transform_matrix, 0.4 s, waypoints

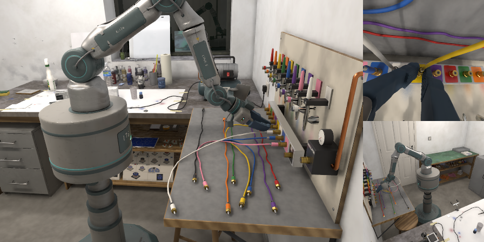R 735 41 929, 81 15 -56, -2 97 24, 11. Base. Camera 545 -966 1363, -14 91 -38, 99 13 -4
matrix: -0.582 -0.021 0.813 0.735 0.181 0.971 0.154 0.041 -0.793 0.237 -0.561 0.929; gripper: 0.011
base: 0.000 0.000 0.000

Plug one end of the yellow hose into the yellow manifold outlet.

matrix: -0.614 -0.019 0.789 0.735 0.177 0.971 0.161 0.041 -0.769 0.239 -0.593 0.931; gripper: 0.000
